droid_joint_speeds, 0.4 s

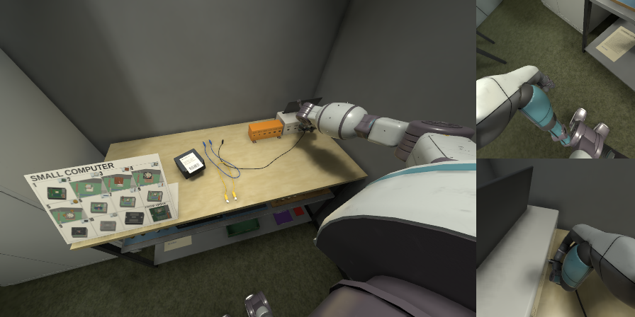R joints 48 71 -49 75 37 -70 135, 633 -820 837, 40 -7 -91, -37 -92 -9, 0, tips 25 45 133, 27 69 136, 9 55 80. L joints -36 14 -1 132 -1 -75 77, 138 238 651, -18 -44 -88, -40 -79 47, 119, tips 21 14 152, 30 -130 154, 6 -130 154. Torso joints 524. Base. Head -31 49. Camera 149 -39 1495, 56 -33 -75, -51 -86 0

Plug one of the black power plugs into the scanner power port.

[0.00, 0.01, 0.00, -0.02, 0.01, 0.06, -0.10, 1.00, 0.000, 0.000, 0.000, 0.001, 0.000, -0.002, 0.000, 0.000, 0.000, 0.00, 0.00, 0.00, 0.00, 0.00, 0.00, 0.00, 0.00, 0.000, 0.000, 0.000, 0.000, 0.000, 0.000, 0.000, 0.000, 0.000, 0.000, 0.000, 0.000, 0.000, 0.00, 0.00]
